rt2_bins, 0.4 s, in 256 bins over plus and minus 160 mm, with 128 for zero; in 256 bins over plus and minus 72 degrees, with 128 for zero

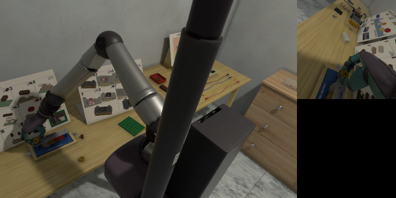R 535 278 834, -1 1 -100, 17 99 1, 17, tips 15 30 123, 23 61 125, 6 63 124, -10 42 57, -22 42 51. Base. Camera -192 380 1621, 53 -59 -61, -66 -74 14

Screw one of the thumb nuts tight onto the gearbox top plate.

0 127 129 128 127 129 41 249 128 128 128 128 128 128 128 128 128 128 128 128 128 128 128 128 128 128
